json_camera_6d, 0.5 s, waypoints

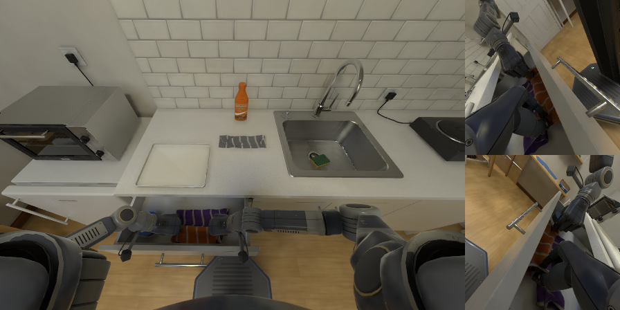R -57 331 668, -4 54 84, -100 -3 -2, 0, tips 13 40 124, 16 54 125, 6 45 63, -10 43 56, -22 42 51. L -238 330 667, 4 54 84, -100 2 4, 0, tips 14 -35 125, 17 -51 125, 6 -45 63, -10 -43 56, -22 -42 51. Base. Head 0 52. Camera 1539, 0 -62 -78
{"right": {"position": [-0.057, 0.331, 0.668], "rotation": [-0.017, 0.844, -0.537, -0.999, -0.034, -0.023], "gripper": 0.000, "thumb": [0.013, 0.040, 0.124], "index": [0.016, 0.054, 0.125], "middle": [0.006, 0.045, 0.063], "ring": [-0.010, 0.043, 0.056], "little": [-0.022, 0.042, 0.051]}, "left": {"position": [-0.238, 0.330, 0.667], "rotation": [-0.004, 0.841, -0.541, -0.999, 0.018, 0.037], "gripper": 0.000, "thumb": [0.014, -0.035, 0.125], "index": [0.017, -0.051, 0.125], "middle": [0.006, -0.045, 0.063], "ring": [-0.010, -0.043, 0.056], "little": [-0.022, -0.042, 0.051]}, "base": [0.000, 0.000, 0.000], "head": [-0.001, 0.900]}

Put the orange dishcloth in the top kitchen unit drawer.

{"right": {"position": [-0.056, 0.345, 0.686], "rotation": [-0.016, 0.844, -0.537, -0.999, -0.034, -0.023], "gripper": 0.000, "thumb": [0.018, 0.063, 0.114], "index": [0.021, 0.032, 0.115], "middle": [0.006, 0.045, 0.063], "ring": [-0.010, 0.043, 0.056], "little": [-0.021, 0.041, 0.051]}, "left": {"position": [-0.240, 0.343, 0.685], "rotation": [-0.004, 0.841, -0.541, -0.999, 0.018, 0.036], "gripper": 0.000, "thumb": [0.018, -0.061, 0.115], "index": [0.022, -0.027, 0.115], "middle": [0.006, -0.045, 0.063], "ring": [-0.010, -0.044, 0.056], "little": [-0.021, -0.042, 0.051]}, "base": [0.000, 0.000, 0.000], "head": [-0.001, 0.900]}
